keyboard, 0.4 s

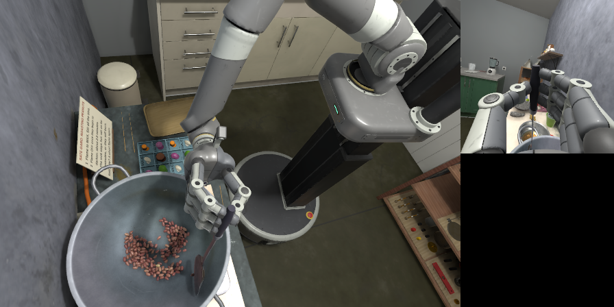R 68 472 132, 18 -28 -94, -98 -17 -14, 9, tips 0 -22 175, 30 11 177, 0 11 177, -30 10 177. Base. Camera 950, 16 86 49, 98 -18 0

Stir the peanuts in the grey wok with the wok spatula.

> x9 index 0 1 1
